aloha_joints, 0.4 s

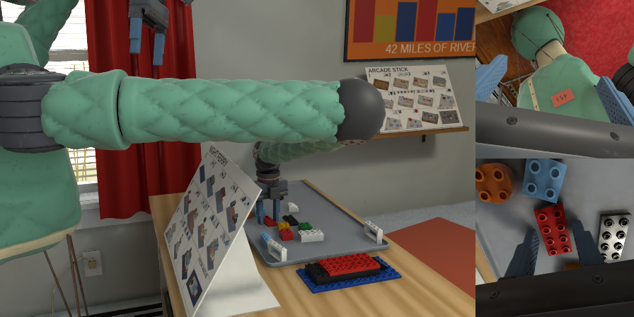R joints 91 36 -112 109 -98 69 -5, 716 -92 817, 0 0 -100, 98 -20 0, 41. L joints 143 22 -98 127 149 -65 42, 363 -91 1310, -21 -15 -97, -72 -65 26, 110. Torso joints 672. Base. Camera -42 -1020 1336, 55 79 -27, 82 -58 -2
[2.487, 0.390, -1.717, 2.221, 2.606, -1.141, 0.730, 1.00, 1.583, 0.636, -1.955, 1.894, -1.706, 1.199, -0.089, 0.38, 0.672, 0.000, 0.000, 0.000]

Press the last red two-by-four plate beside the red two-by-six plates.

[2.486, 0.391, -1.718, 2.221, 2.605, -1.142, 0.728, 1.00, 1.582, 0.634, -1.955, 1.891, -1.705, 1.200, -0.090, 0.01, 0.672, 0.000, 0.000, 0.000]
